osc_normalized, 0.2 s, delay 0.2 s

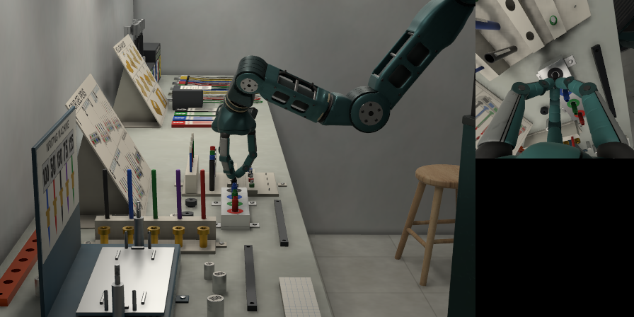R 322 426 80, 0 0 -100, -100 -7 0, 2, tips 0 -10 152, 9 5 152, -7 4 153. Base. Camera -1227 1226 564, 86 -45 -25, -46 -89 1

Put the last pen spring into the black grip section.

[0.000, 0.000, 0.000, 0.000, 0.000, 0.000, 1.00, 0.000, 0.000, 0.000, 0.008, 0.001, 0.001, 0.000, 0.000, 0.000, 0.000, 0.000, 0.000]
